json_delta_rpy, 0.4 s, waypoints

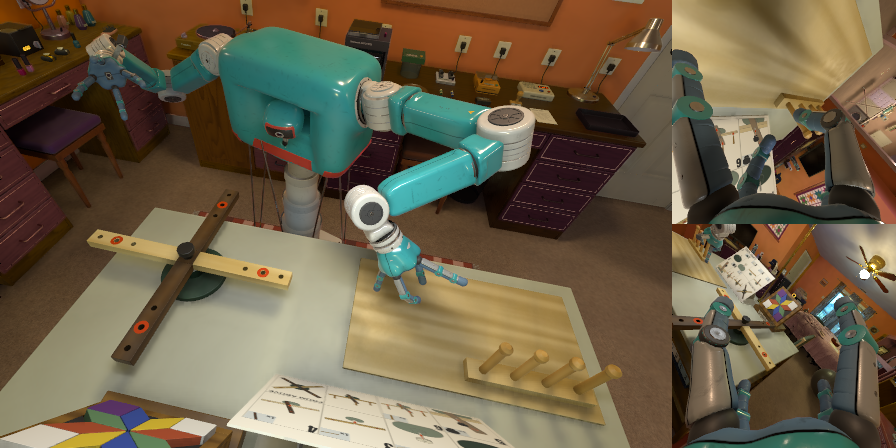R 372 -311 1114, 57 82 -7, 82 -57 -8, 126, tips 0 -73 123, 72 0 123, 0 72 123, -72 0 123. L 382 533 956, -5 66 -75, -100 -9 -1, 32, tips 0 23 123, 96 0 108, 0 -23 123, -94 0 111. Base. Camera 802 525 1510, -63 -29 -72, -49 87 8

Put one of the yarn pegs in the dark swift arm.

{"left": {"position": {"x": 14.9, "y": 150.4, "z": -11.2}, "rotation": {"roll": 13.7, "pitch": 2.1, "yaw": -24.3}, "thumb": {"thumb_x": 0.0, "thumb_y": 0.1, "thumb_z": 0.1}, "index": {"index_x": 0.6, "index_y": 0.0, "index_z": 0.5}, "middle": {"middle_x": 0.0, "middle_y": -0.8, "middle_z": -0.4}, "ring": {"ring_x": -3.0, "ring_y": 0.0, "ring_z": -2.8}}, "base": {"forward": 0.1, "left": 0.0, "turn_left": 0.0}}
